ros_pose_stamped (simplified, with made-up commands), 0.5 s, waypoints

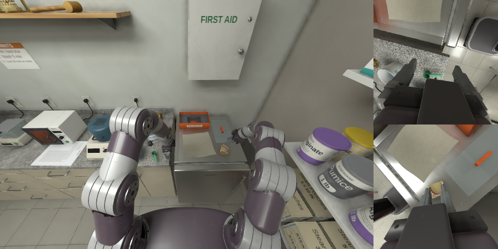R 586 -307 134, 27 42 -87, 85 -53 1, 26. L 483 105 177, 20 0 -98, -98 -2 -20, 94. Base. Camera 26 -2 841, 72 -1 -70, -1 -100 0
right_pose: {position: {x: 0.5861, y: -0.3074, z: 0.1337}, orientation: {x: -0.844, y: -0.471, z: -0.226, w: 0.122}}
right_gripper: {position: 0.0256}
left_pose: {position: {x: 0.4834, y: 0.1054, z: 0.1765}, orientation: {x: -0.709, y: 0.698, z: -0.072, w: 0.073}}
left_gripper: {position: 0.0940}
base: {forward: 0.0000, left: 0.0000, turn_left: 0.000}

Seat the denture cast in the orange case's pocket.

right_pose: {position: {x: 0.5864, y: -0.3062, z: 0.1282}, orientation: {x: -0.840, y: -0.478, z: -0.224, w: 0.125}}
right_gripper: {position: 0.0400}
left_pose: {position: {x: 0.4834, y: 0.1054, z: 0.1766}, orientation: {x: -0.709, y: 0.698, z: -0.072, w: 0.073}}
